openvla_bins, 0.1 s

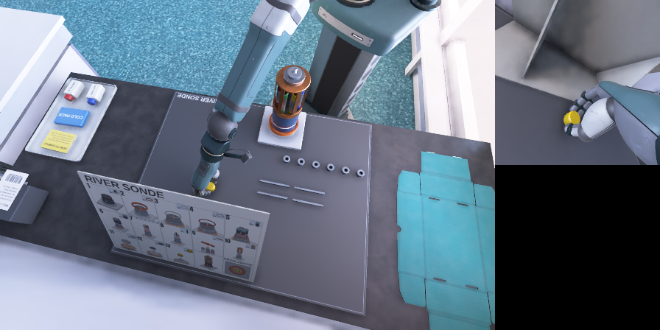R -120 67 735, 2 36 93, -65 72 -26, 21, tips 15 27 124, 24 64 125, 6 63 125. Base. Camera 732, -2 -36 -93

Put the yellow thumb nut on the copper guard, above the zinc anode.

128 128 128 128 128 128 14 128 128 128 128 127 128 128 128 128 128 128 128
